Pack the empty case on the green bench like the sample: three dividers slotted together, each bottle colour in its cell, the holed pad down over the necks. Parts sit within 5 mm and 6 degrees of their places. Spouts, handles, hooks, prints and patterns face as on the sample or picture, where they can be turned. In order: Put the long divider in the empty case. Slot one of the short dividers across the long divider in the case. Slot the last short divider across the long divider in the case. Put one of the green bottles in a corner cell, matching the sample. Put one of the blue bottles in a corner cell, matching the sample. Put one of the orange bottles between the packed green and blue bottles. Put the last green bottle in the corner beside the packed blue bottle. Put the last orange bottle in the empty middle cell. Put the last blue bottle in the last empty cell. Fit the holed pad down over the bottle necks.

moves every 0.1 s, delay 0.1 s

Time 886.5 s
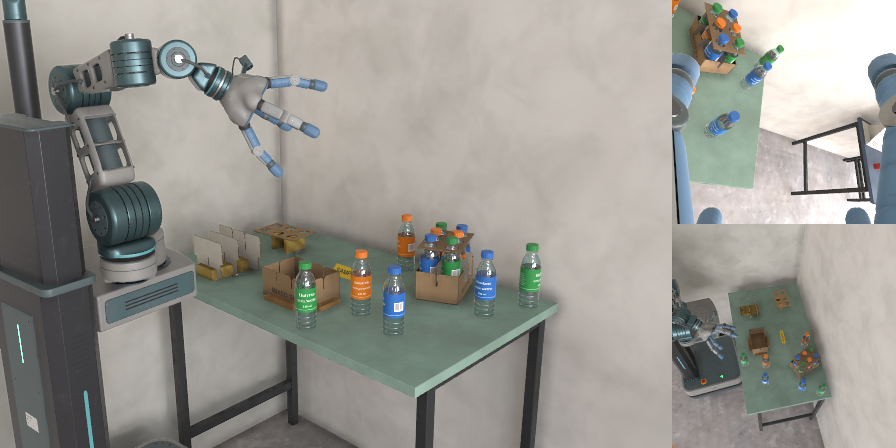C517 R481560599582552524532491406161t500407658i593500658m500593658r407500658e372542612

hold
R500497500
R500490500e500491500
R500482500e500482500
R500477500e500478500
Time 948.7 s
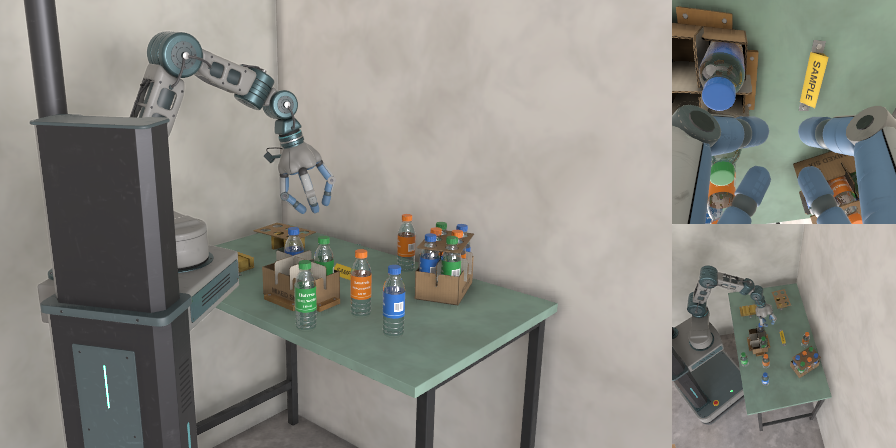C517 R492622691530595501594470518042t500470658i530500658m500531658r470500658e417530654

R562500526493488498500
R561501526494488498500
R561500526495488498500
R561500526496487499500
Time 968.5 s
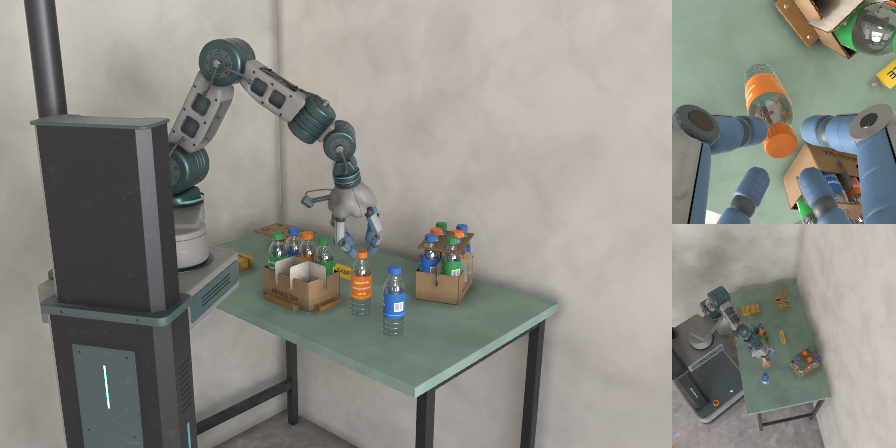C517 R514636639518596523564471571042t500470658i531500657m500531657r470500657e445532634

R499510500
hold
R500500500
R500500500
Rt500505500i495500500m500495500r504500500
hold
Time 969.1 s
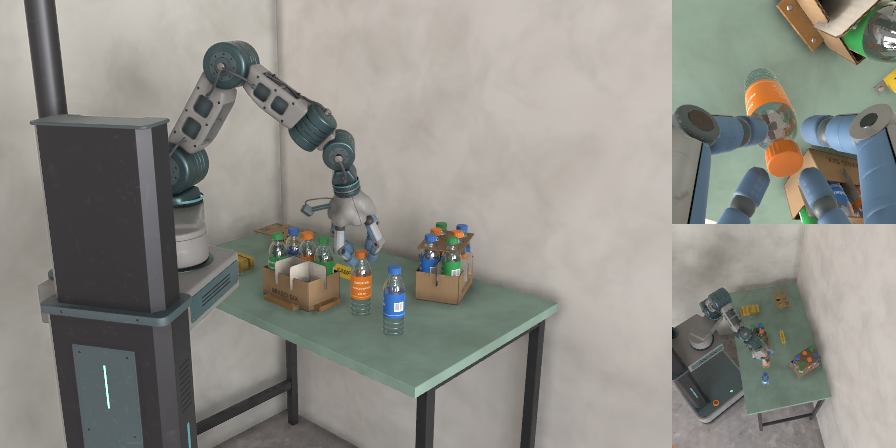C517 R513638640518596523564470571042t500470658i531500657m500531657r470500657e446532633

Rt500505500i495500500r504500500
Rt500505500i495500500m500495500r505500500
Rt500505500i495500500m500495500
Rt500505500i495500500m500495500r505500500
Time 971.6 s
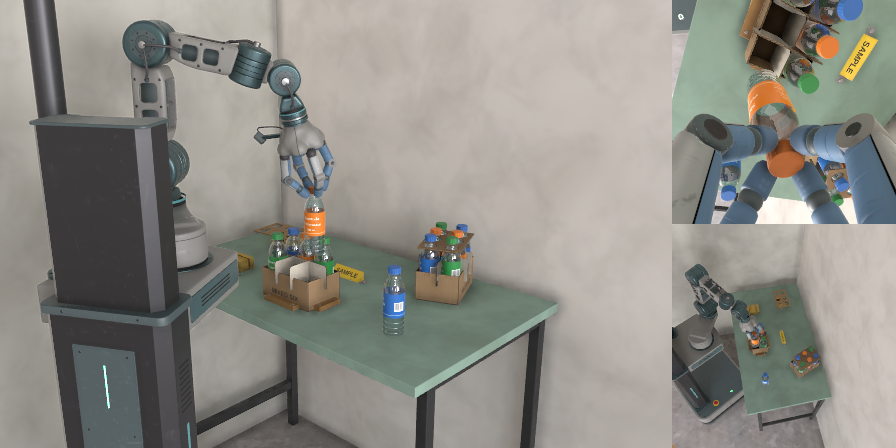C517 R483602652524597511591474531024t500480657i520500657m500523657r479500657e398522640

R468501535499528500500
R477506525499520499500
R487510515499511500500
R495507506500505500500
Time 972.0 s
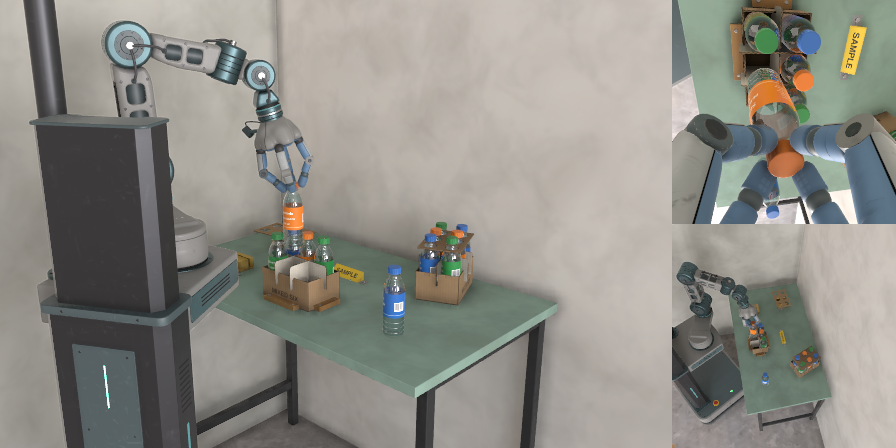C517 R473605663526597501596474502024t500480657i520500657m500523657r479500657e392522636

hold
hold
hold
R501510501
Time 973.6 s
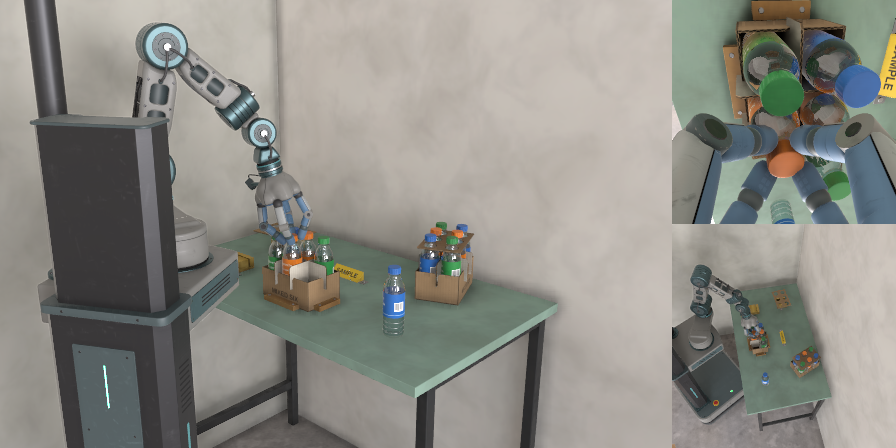C517 R472638664526597501597474499024t500480657i520500657m500523657r479500657e409523644

R500501500
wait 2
Rt500507497i490501495m500489495r510501495
Rt500501500i499500500m500499500r501500500
R500499500t500498500i502500500m500502500r498500500
R500497500t500496500i504500500m500504500r496500500
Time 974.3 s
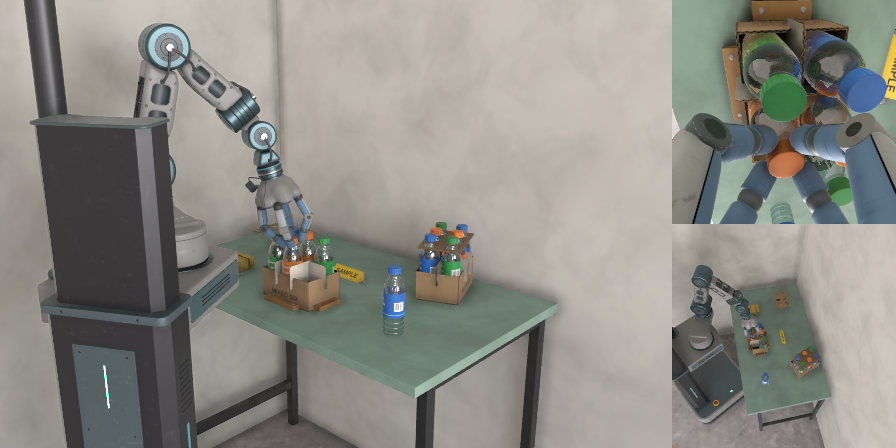C517 R472638664526597501597474499027t500479658i521500658m500525658r477500657e408523644

R500487500t500496499i504500499
R502477498t500501500i499500500m500499500r501500500
R512474489499498500500t500494500i506500500m500504500r495500500
R525477480497496500500i506500500
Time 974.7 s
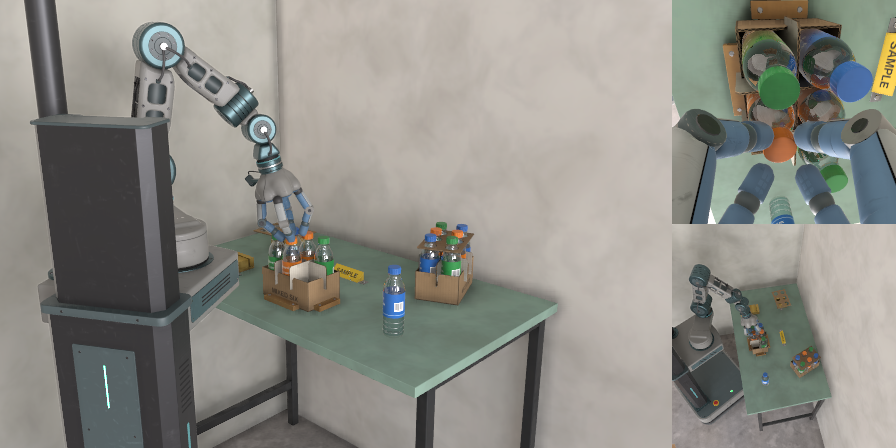C517 R473631663526596501596474499031t500476657i524500657m500526658r475500657e404522641

R537486471496493500500t500494500i507500500r494500500
R544495464495492500500t500497500
R548500460494491500500m500501500
R548501460494491500500
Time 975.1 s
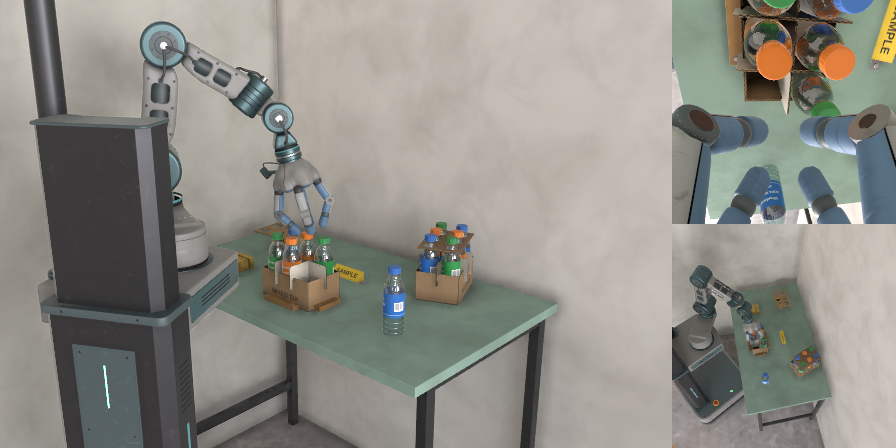C517 R489626649526596497596474511042t500469657i531500657m500530658r470500657e415523643

R547500460494491499500e539508497
R547500460494491499500
R547500460494491500500
R548500461494491500500
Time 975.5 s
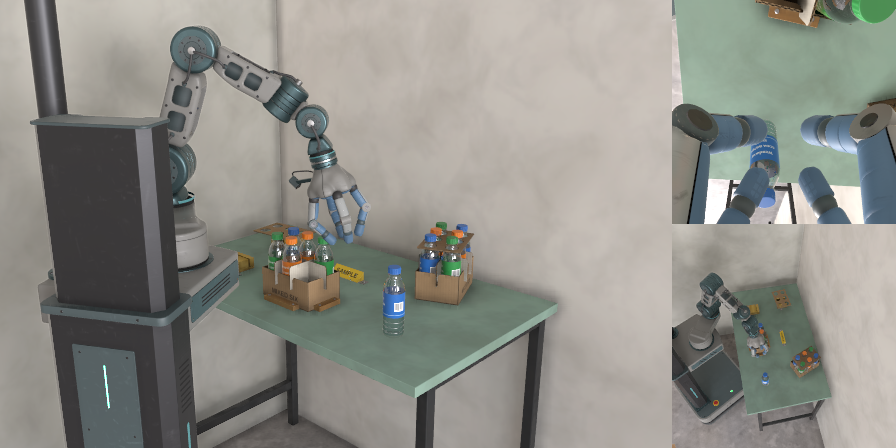C517 R509626632527596493593476526043t500469657i531500657m500531658r469500657e433526641

R546501463494492500500
R540502466495493499500
R529507476496495499500
R516510487498497499500
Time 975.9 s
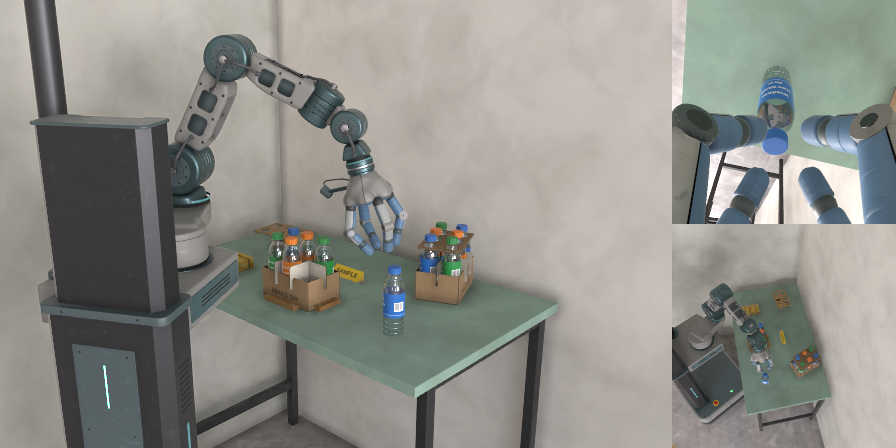C517 R528627616527596489590479538043t500469657i531500657m500531658r469500657e449531637

R506507495
hold
R500500500499500500500
hold
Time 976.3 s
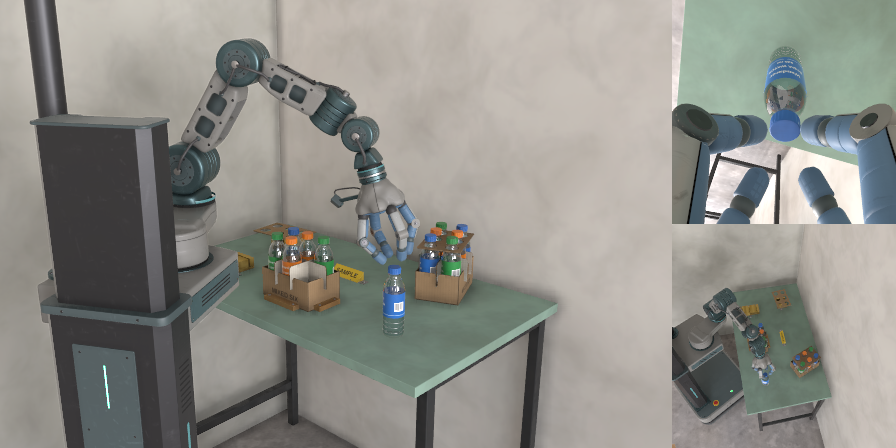C517 R531629613528595488589479540043t500469657i531500657m500531658r469500657e452532636

hold
R500510501
R500519501500499500500
R500521501
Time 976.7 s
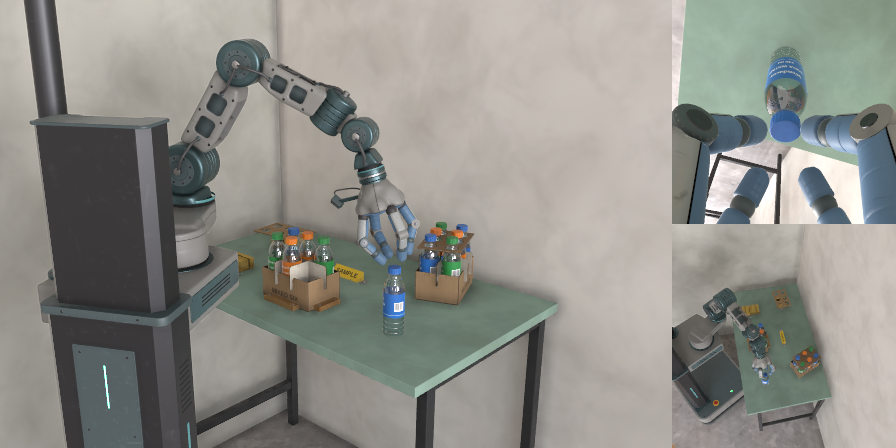C517 R530632614527595487589480541043t500469657i531500657m500531658r469500657e453533636

R499518500500499500500
R499511500
R500504500
hold
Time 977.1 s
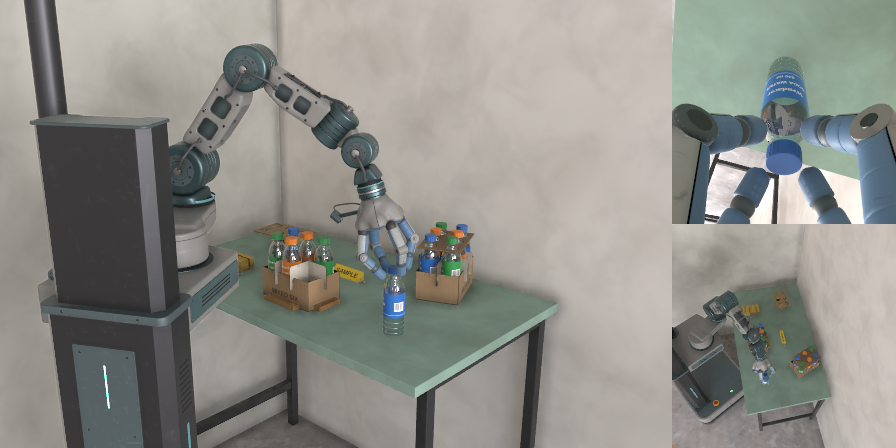C517 R530639614527595488589480542043t500469657i531500657m500531658r469500657e455534635

hold
Rt500505500i496500500m500494500r505500500
hold
Ri496500500m500494500
Rt500505500i496500500m500494500r505500500
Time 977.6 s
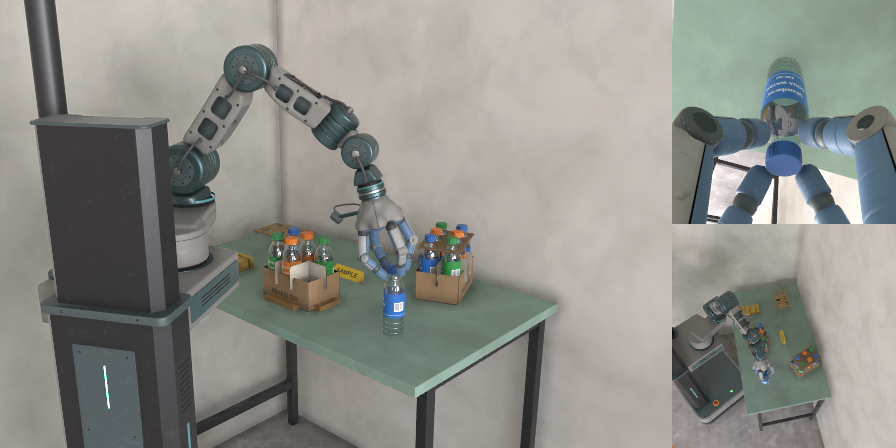C517 R530639614527595488589480542033t500474657i528500657m500525658r473500657e455534635

Ri496500500m500494500r505500500
Rt500505500i496500500m500494500r505500500
Rt500505500i496500500m500499499r505500500
Rt500499500i496500500r499500500
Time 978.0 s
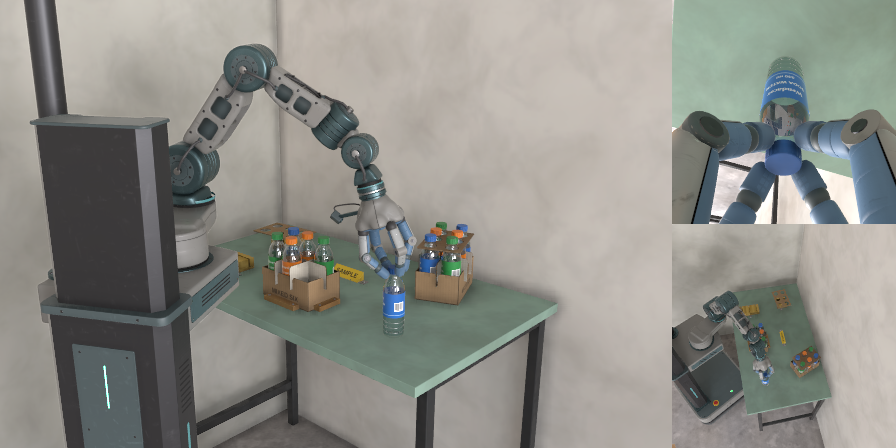C517 R530638614527595488589480542026t500478658i523500657m500522659r477500658e455534635

Ri495500500
Rt500505498i496500498m500491497r507500497
Rt500511496i489500495m500484494r516500494
Rt500512495i486500492m500482492r518500492
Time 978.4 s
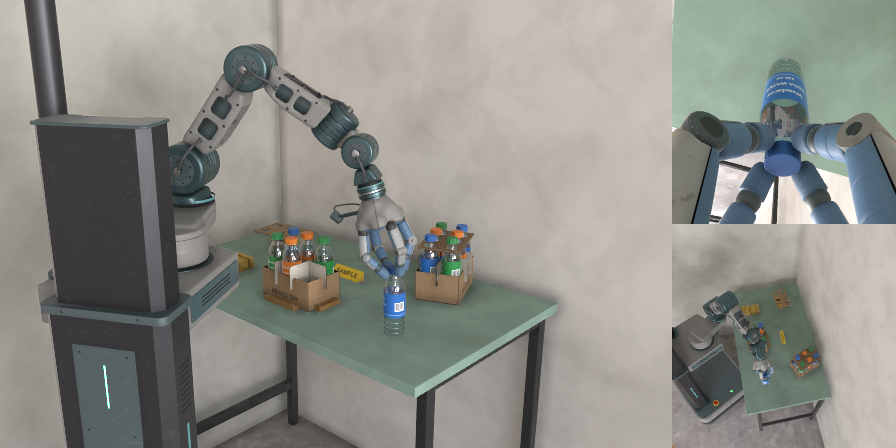C517 R530638614527595488589480542024t500479657i521500657m500521658r477500658e455534635

hold
hold
R498488502500499500500i487500494
R493475505500498500500
R483463513499494501500t500512495i485500493m500481491r519500491
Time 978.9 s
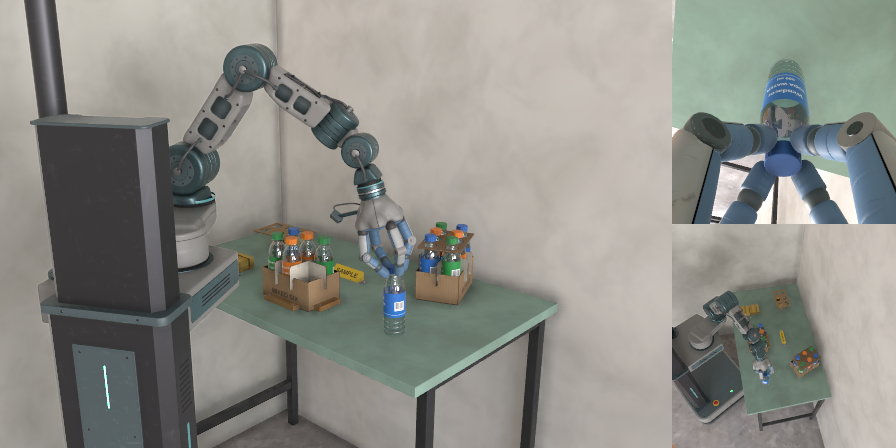C517 R530635615527595488588480543023t500479657i520500657m500521658r478500658e452532636

R472458522499491502500t500511495i486500493m500482491r517500492
R466456528499488502500t500512495i484500492m500480490r519500491
R462457530499486502500t500514493i482500490m500478488r522500489
R460460532499482503500i481500490m501477488
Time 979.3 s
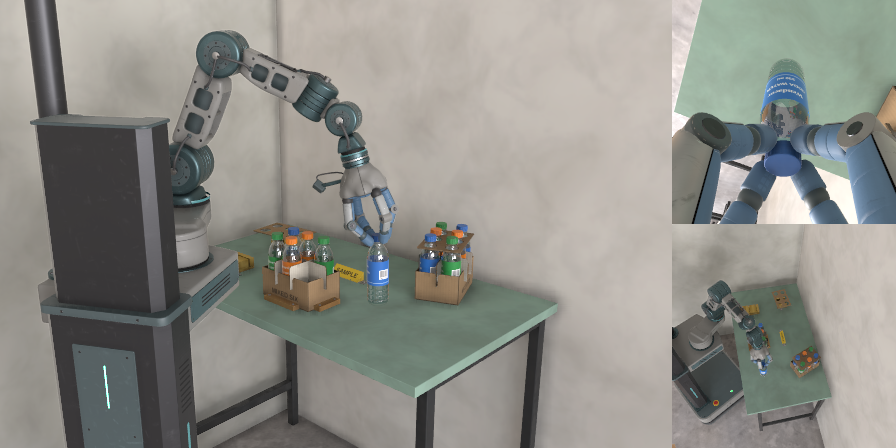C517 R518618624527596490581482555023t500479657i520500657m500521658r478500658e432525641

R458464534499478503500m501477488r522500488
R458471534500473503500
R459478533501469504500
R463487529501467503500
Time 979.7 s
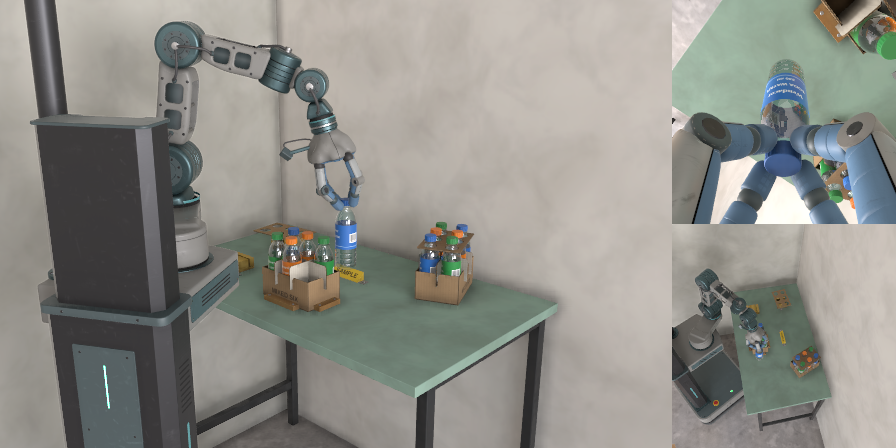C517 R500604639526597499558485580022t500479657i520500657m500521658r478500657e412522642

R467494526502466502500
R470499524502467500500e479500495
R473502521502470500500
R480507515502478500500
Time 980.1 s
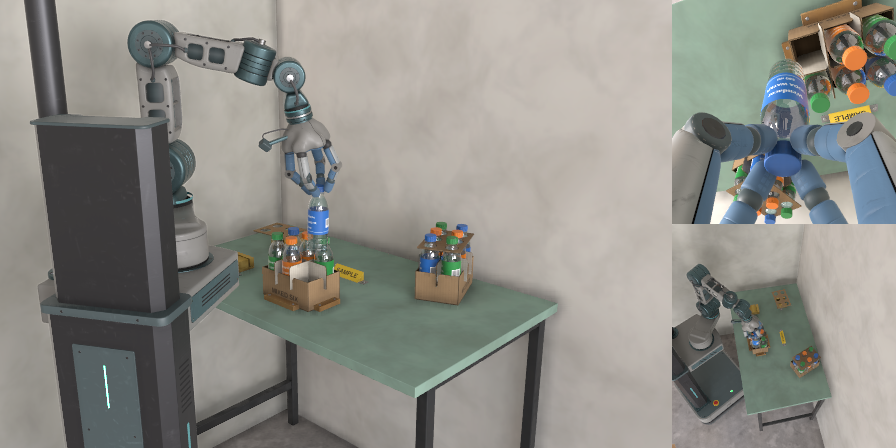C517 R486602650522597512514484598022t500479657i520500657m500521658r478500657e402522641

R489510509502487499500
R496507504501494500500i482500490m501477487
R498502501m501477487
R500500500m501477487
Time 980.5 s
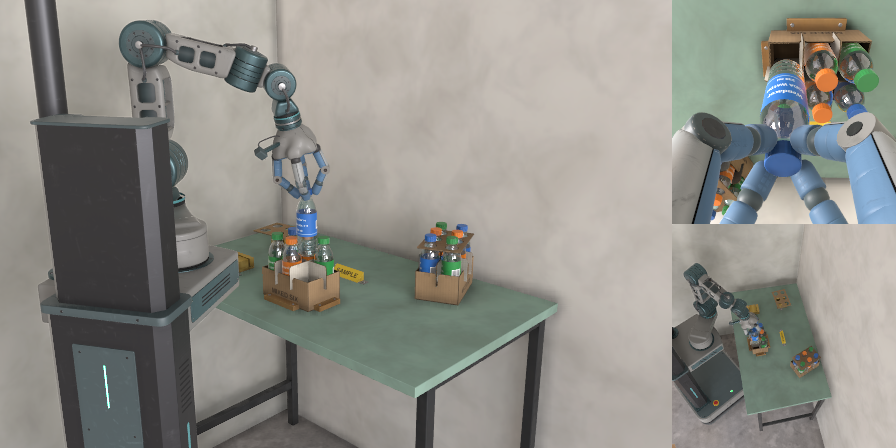C517 R482605654520596518497483598022t500479657i520500657m500521657r478500657e401522640

Ri482501491m501477488
R500501499m501477488
R500509499500500499500m502477488
R500518500m502477488
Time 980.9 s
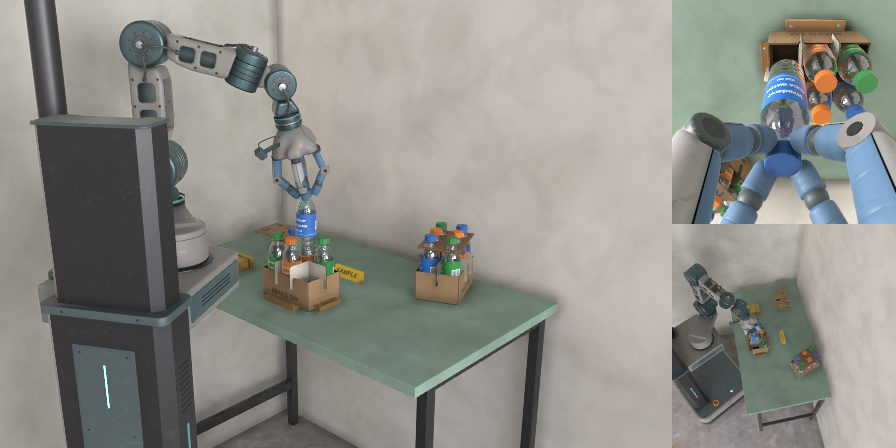C517 R482606654520596518497482598022t500479657i520500657m500520657r478500657e401522640

R500521500m502477487
R500519500m502477487
R500522500i482501491m502477487
R500526500500499500500i482501491m502477487
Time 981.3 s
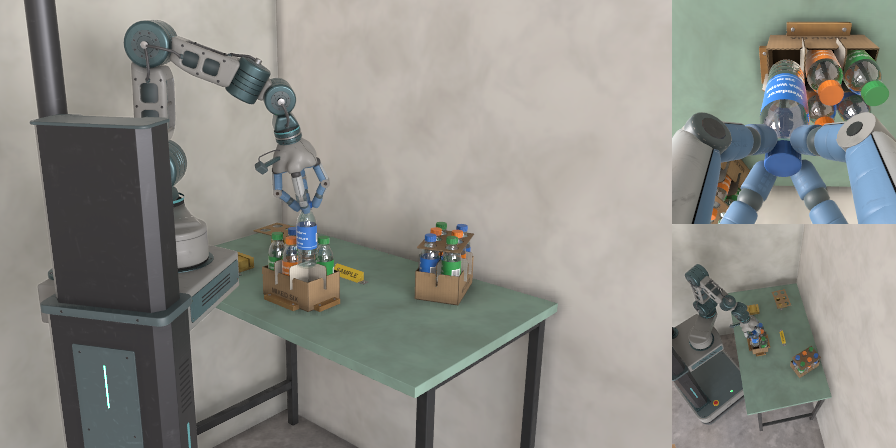C517 R482617654520596518497482598022t500479657i520500657m500520657r478500657e405522640

R500532500m502477487
R500536499m502477487
R499533500i483501491m502477487
R499527500i483501491m502476487
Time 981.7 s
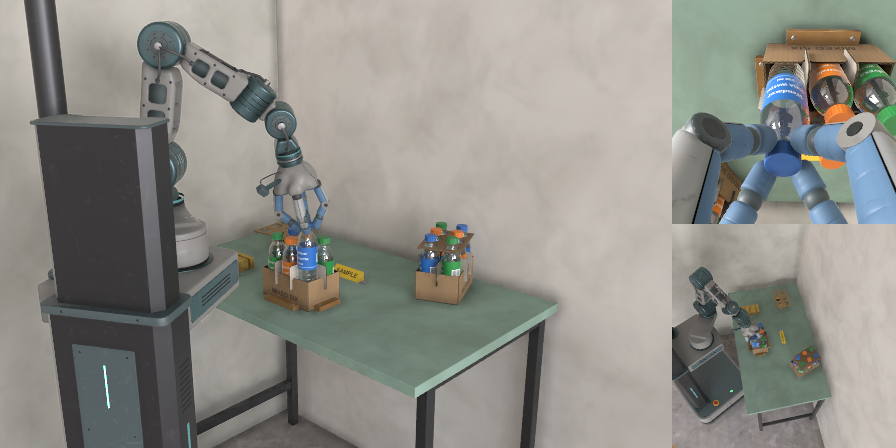C517 R482630654520596518496482598022t500479657i520500657m500520657r478500657e414523640

R499520500i483501491m502476487r522501488
R500514500i483501491m502476487
R500507500i483501491m502476487r522501488
Ri483501491m502476487r522501488
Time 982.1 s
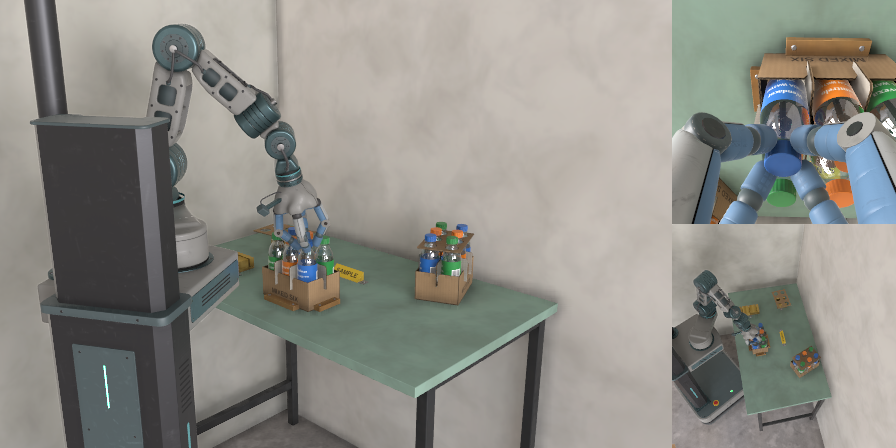C517 R482638654520596518496482598022t500479657i520500657m500520657r478500657e418524640

Ri483501491m503476487r522501488
Ri483501491m503476487r522501488
Rt500511495i487501494m502482491r517501492
Rt500504498i496500498m501494497r506500497
R500499500t500499500i501500500m500501500r499500500
Rt500497500i503500500m500503500r497500500
R501496500t500496500i504500500m500504500r496500500
R501486500
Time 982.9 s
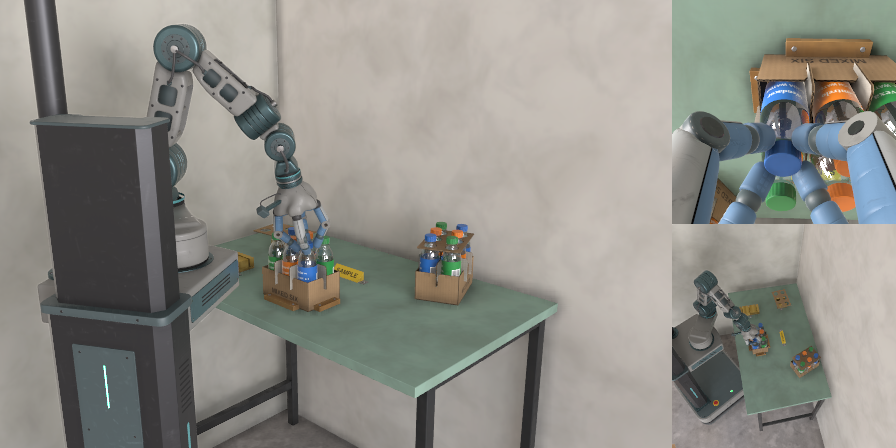C517 R482638654520596518496482598028t500477657i523500657m500523658r475500658e418524640

R499476503t500495500i505500500m500506500r495500500
R496472520498499502500t500484500i516500500m500516500r484500500
R493474540496499504500t500473501i528500501m500527500r474500500
R491483555495498505500t500466500i536500500m500535499r465500499
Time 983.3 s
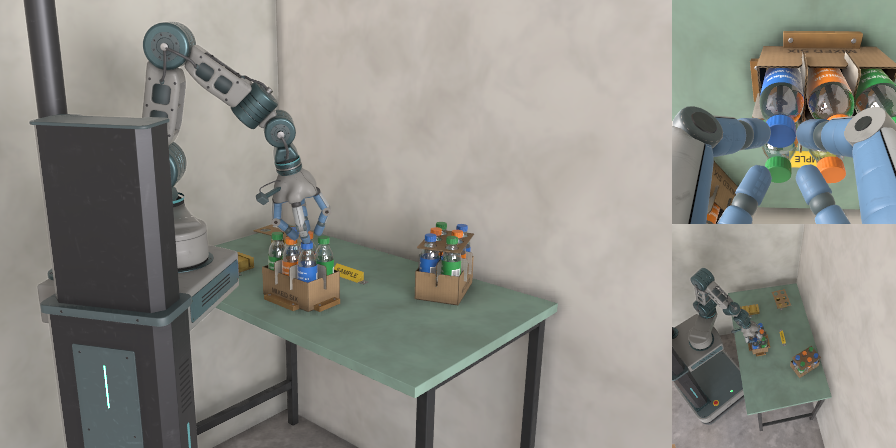C517 R481628660518597516496484599050t500465658i533500657m500534658r465500658e411523641

R489491561495498505500t500463500i539500500m500539499r462500499
R488497563495498506500t500462499i540500499m500540499r460500499
R488499564495499506500t500470499i528500500m500532499r473500500
R489500564496498505500i520500499m500520499r480500499
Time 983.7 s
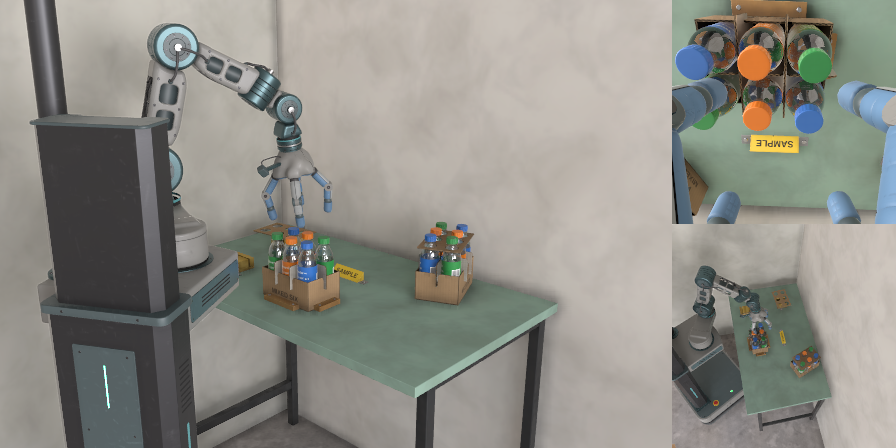C517 R476624685510599508495492600143t500418658i579500658m500580658r420500658e416525650

R489500563496498504500
R488500563497498504500e516517536
R488500563498498504500e516520538
R488500563499498503500e514521538
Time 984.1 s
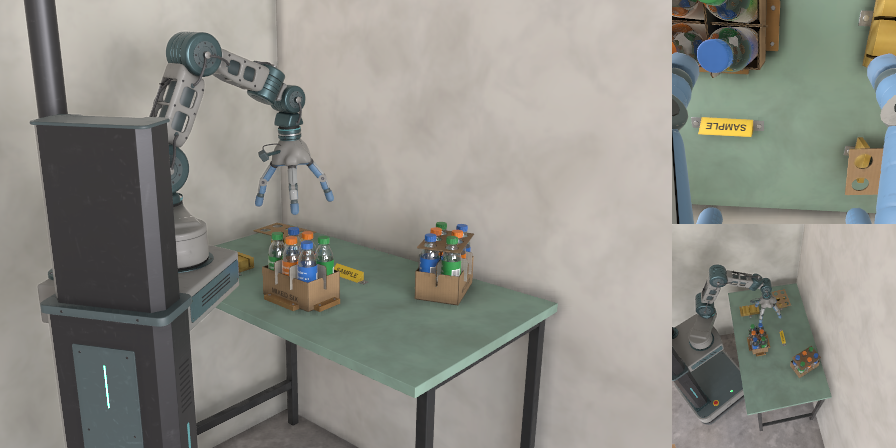C517 R471624713503600502493498600161t500406657i593500657m500594657r406500657e424532666

R489501563499498502500
R489501563
R489502563501498500500
R489508562501498500500
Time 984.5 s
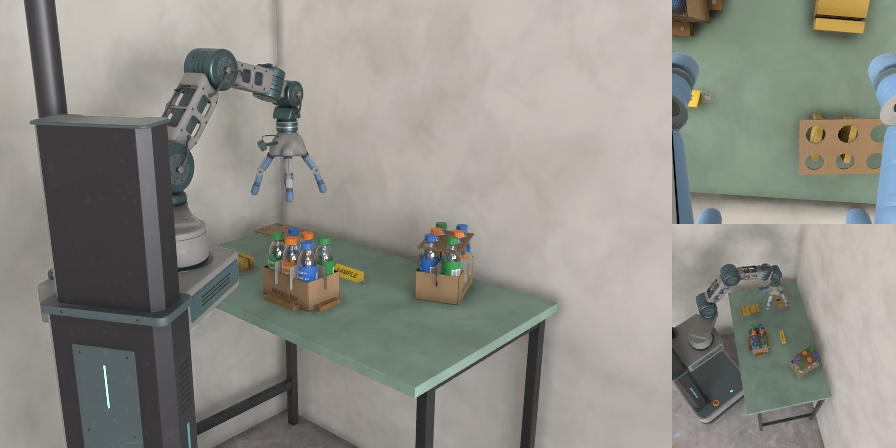C517 R466624740500600499491501600161t500406657i593500657m500594657r406500657e429543683

R490516558
R493532548501499500500
R495546535502499500500
R498554518
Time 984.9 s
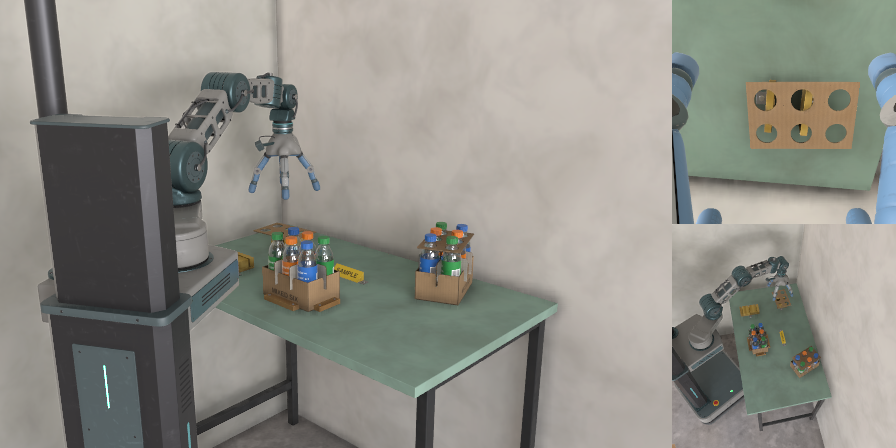C517 R462634762500600498489502599161t500406657i593500657m500594657r406500657e434560699

R501554506e503526509
R503544501e502520504
R502530500e501513502
R502515499
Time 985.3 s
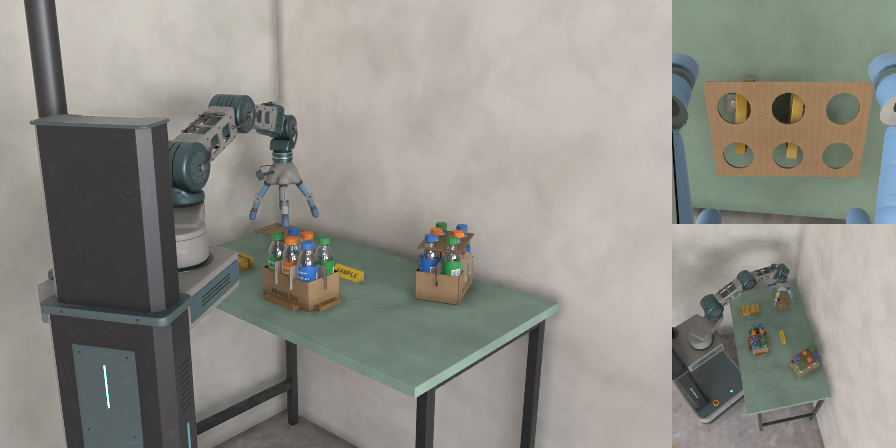C517 R461656766500600500489500599161t500406657i593500657m500594657r406500657e435570702

R501505499
hold
hold
hold
R499508503
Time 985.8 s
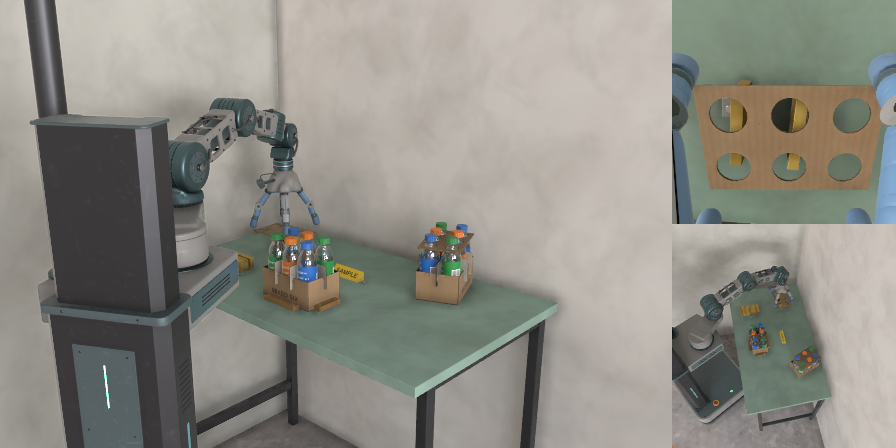C517 R462657765500600500489500599161t500406657i593500657m500594657r406500657e435570702

R499517505
R499520504
R500516501
R500508500
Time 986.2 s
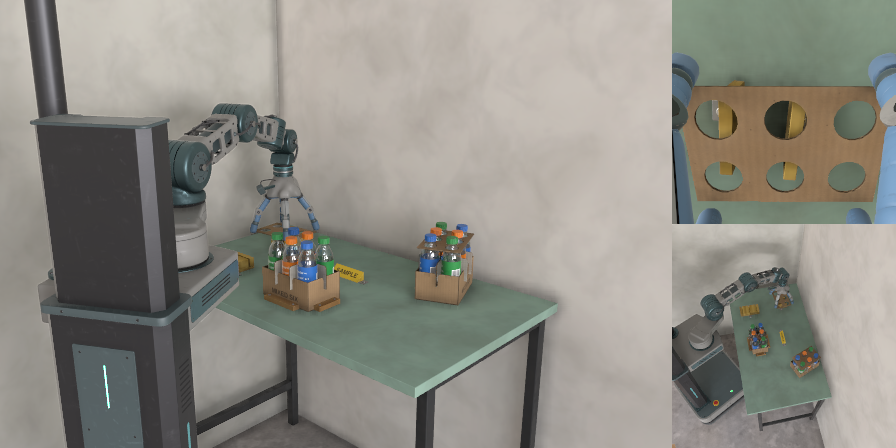C517 R461664767500600500489500599161t500406657i593500657m500594657r406500657e436575703

hold
hold
hold
Rt500505500i495500500m500494500r506500500
hold
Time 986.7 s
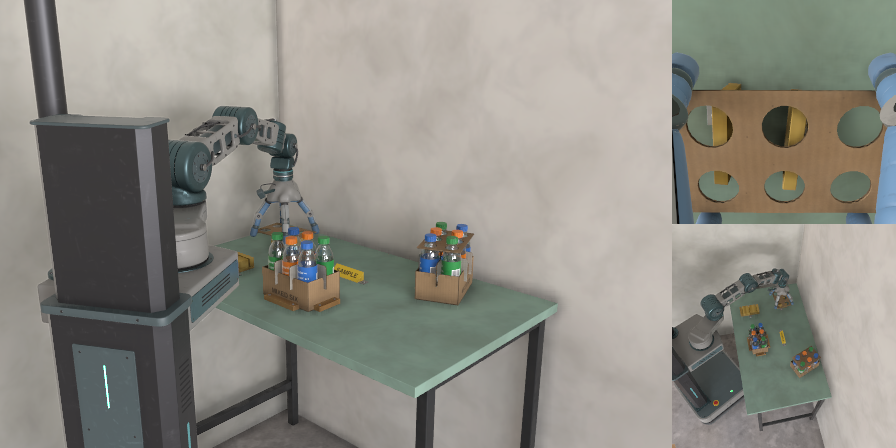C517 R461665767500600500489500599161t500408657i592500658m500592657r407500657e436575703

Rt500505500i495500500m500495500r505500500
Rt500505500i495500500m500495500r505500500
Rt500502501i497500501m500496501r504500501
Rt500505502i492500503m500491503r509500503
Rt500508503i487500504m500486504r514500504
Rt500509503i486500504m500486504r514500504
Rt500508502
hold
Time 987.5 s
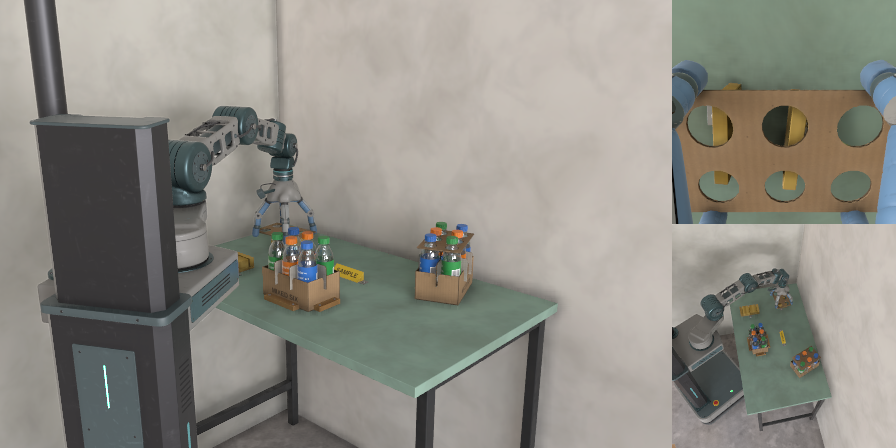C517 R461665767500600500489500599154t500414658i587500658m500586658r414500658e436575703

hold
R501489497
R502476493
R503463480
R505458467500501500500
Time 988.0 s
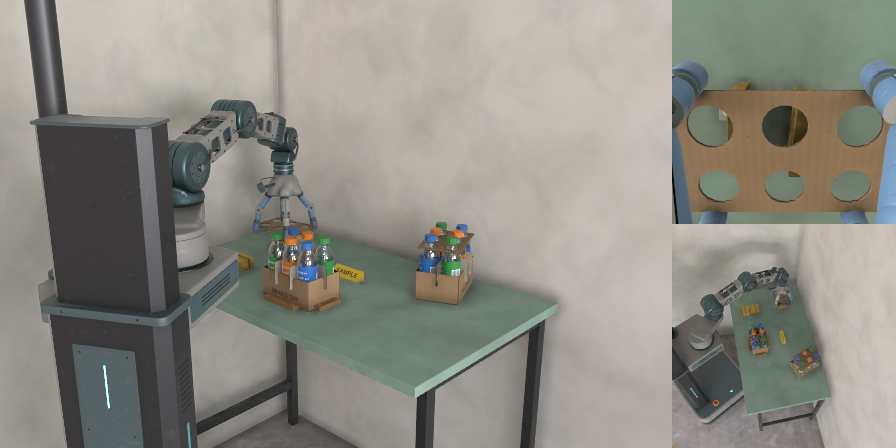C517 R462654761500600501489499599153t500414658i587500658m500586658r414500658e435566700

R507456457
R509458452e489457465
R509462449499501501500
R509466446
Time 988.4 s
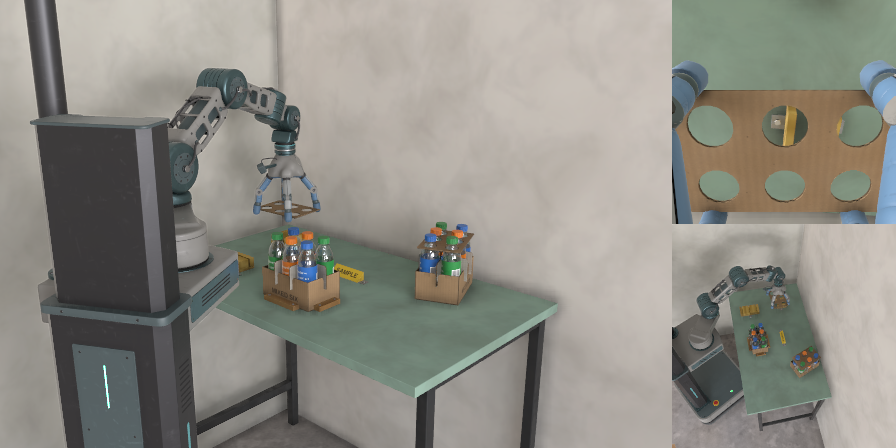C517 R465638743500600502490498600153t500414658i587500658m500586658r414500658e430547685

R510471443498501500500
R511477440498502500500
R510483439499502500500
R511488438499502500500
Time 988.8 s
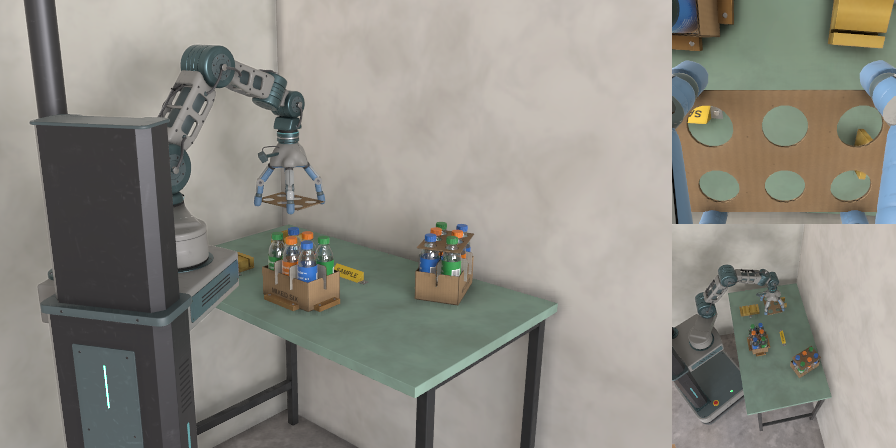C517 R470627715500600501493499600153t500414658i587500658m500586658r414500658e425534668

R511493437499502500500
R511497436499502500500
R512499436499502500500
R512501437498502501500
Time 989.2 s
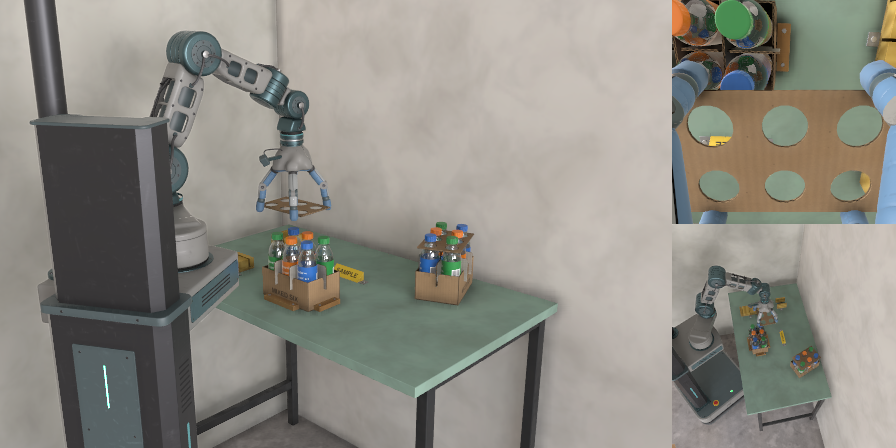C517 R474626691501600502495498600153t500414658i587500658m500586658r414500658e421527654

R511505440498503501500
R510509446
R506515465
R503519485e507505500
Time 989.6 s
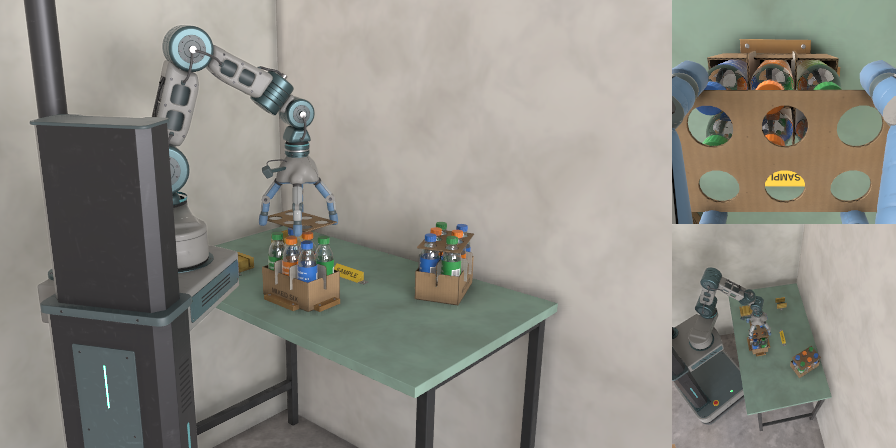C517 R477630669500600501498499600153t500414658i587500658m500586658r414500658e421525648

R501514496
R500505499
hold
hold
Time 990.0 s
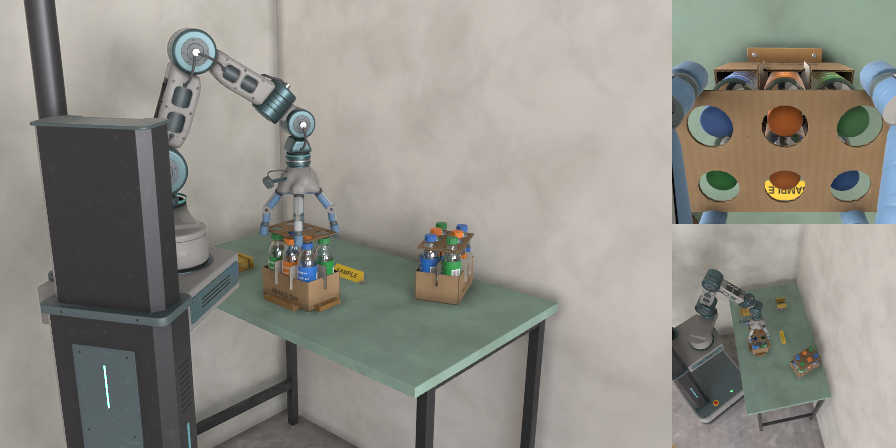C517 R477633668500600500498500600153t500414658i587500658m500586658r414500658e422526648

R501504500500501500500
R501508500501501499500
R501510500
R500510500
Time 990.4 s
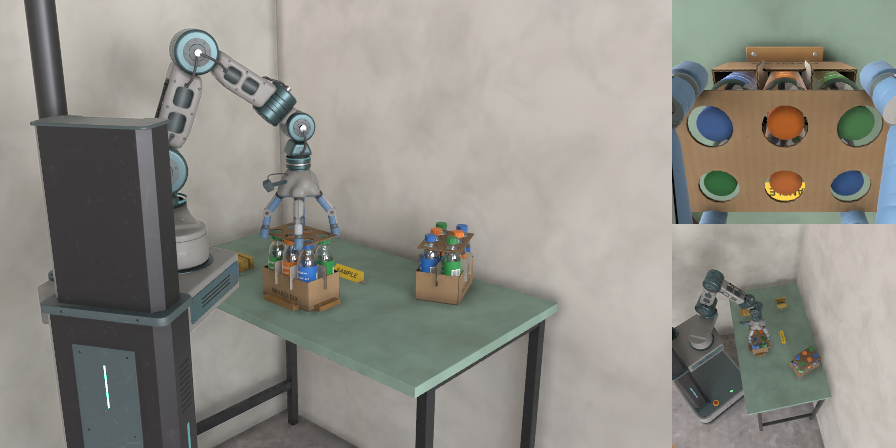C517 R478637668501600501499499600153t500414658i587500658m500586658r414500658e424527649

R500511500
R500513500
R500513500
R500511500
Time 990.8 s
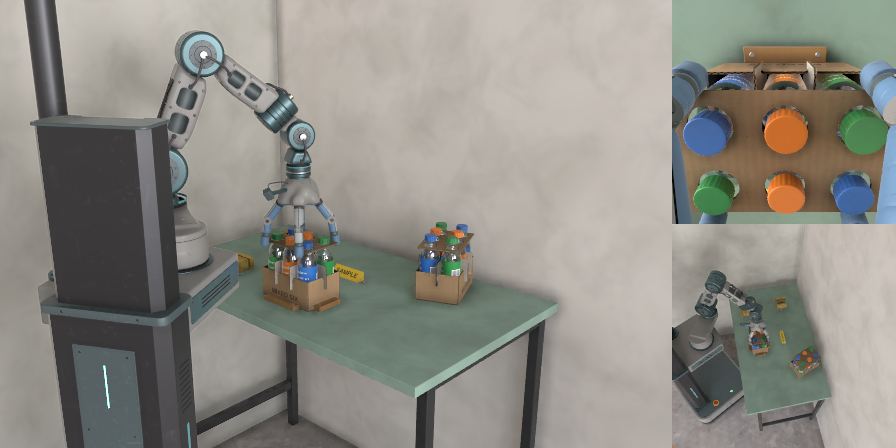C517 R478642668501600501499499600153t500414658i587500658m500586658r414500658e427528650

R500507500
hold
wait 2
Rt500504501i494500502m500494502r507500502
Rt500501500i499500500m500501500r500500501
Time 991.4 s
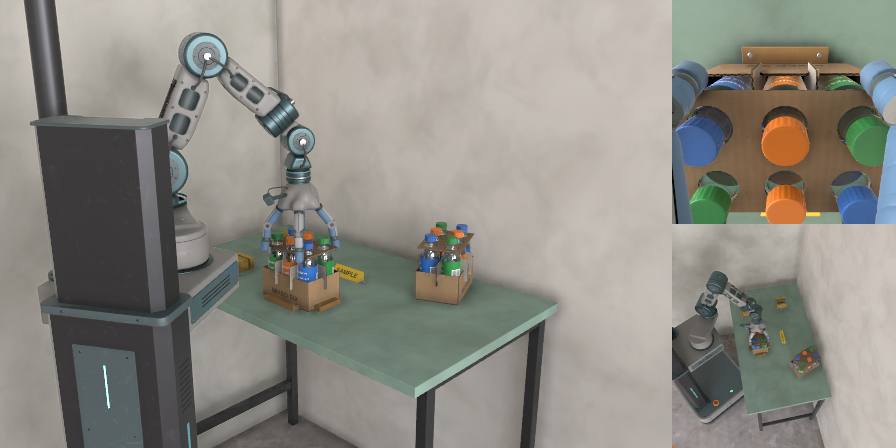C517 R478643668501600501499499600157t500412658i588500658m500588658r412500658e428528650

Rt500498500i502500500m500502500r498500500
Rt500496500i504500500m500504500r496500500
Rt500496500
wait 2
Rt500499500i501500500m500501500r499500500
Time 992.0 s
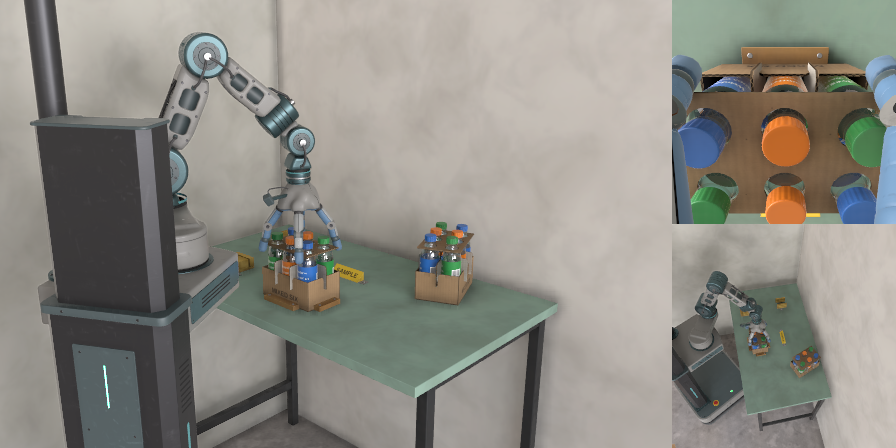C517 R478643668501600501499499600161t500408658i591500658m500591658r409500658e428529650

R500495500t500499500
R500485500t500499500i501500500m500502500r498500500
R500473499501500499500t500499500i501500500
R499462498503500498500
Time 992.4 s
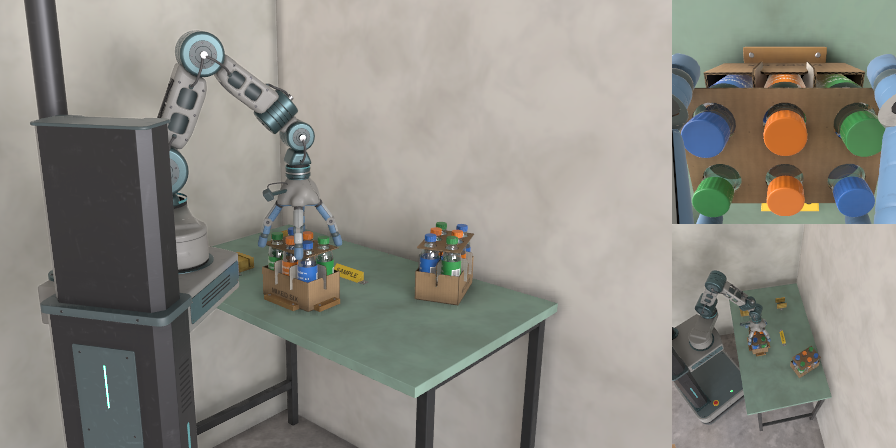C517 R478637668501600501499499600161t500407658i593500658m500593658r407500658e424527648

R496457496506500495500
R494457494510500491500
R493464493511500491500
R495473494509500493500
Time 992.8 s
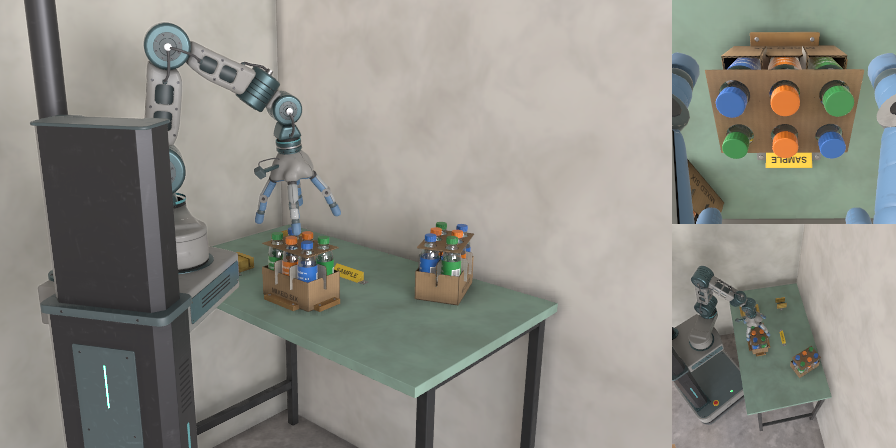C517 R476619666513598514498486599161t500406658i593500658m500594658r406500658e406523641

R497484497505500496500e481497492
R499494499502500498500
hold
hold
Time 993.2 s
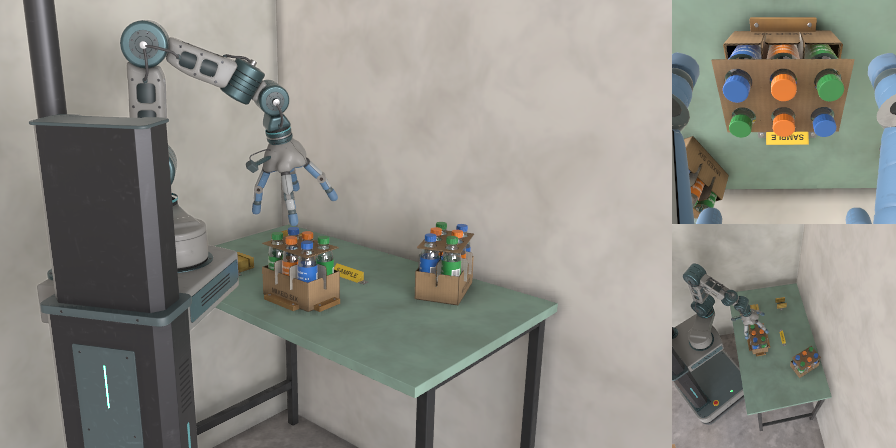C517 R475615665517597519497482598161t500406658i593500658m500594658r406500658e400522639

hold
hold
hold
hold
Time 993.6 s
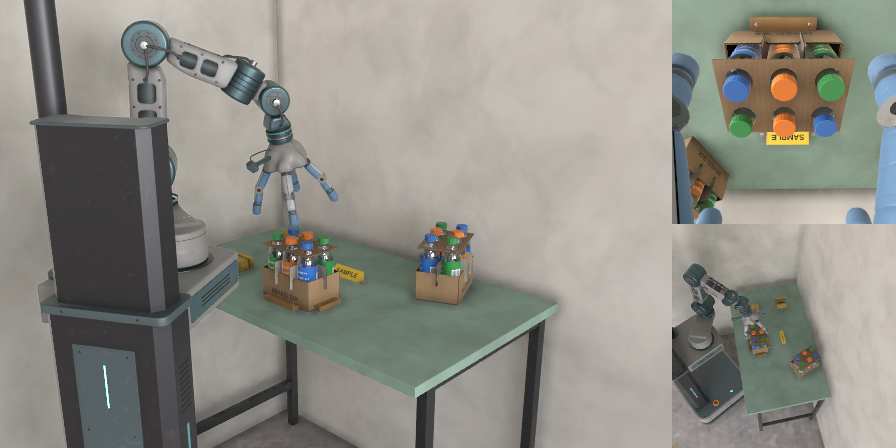C517 R475615666517597518497482598161t500406658i593500658m500594658r406500658e401522639

hold
hold
hold
hold
